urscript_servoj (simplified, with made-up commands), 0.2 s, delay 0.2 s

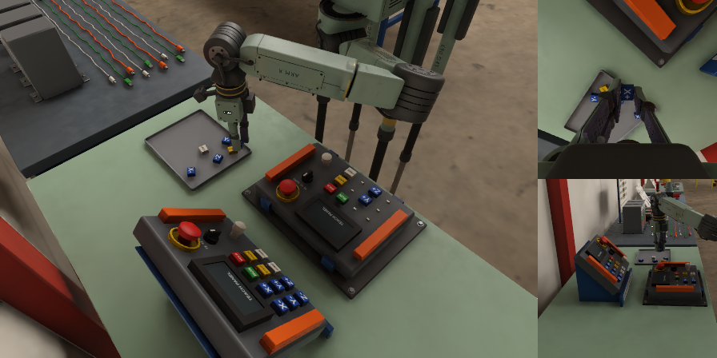R joints -66 104 71 120 69 99 -5, 615 21 111, 1 0 -100, 80 60 0, 19. Torso joints 572. Base. Camera 962 545 716, -41 -49 -77, -74 67 -3
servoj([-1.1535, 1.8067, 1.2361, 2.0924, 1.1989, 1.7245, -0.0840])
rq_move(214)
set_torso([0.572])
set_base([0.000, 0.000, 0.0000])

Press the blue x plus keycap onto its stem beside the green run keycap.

servoj([-1.4683, 1.8012, 1.2295, 2.1109, 1.1935, 1.7315, 0.4647])
rq_move(254)
set_base([0.000, 0.000, -0.0003])
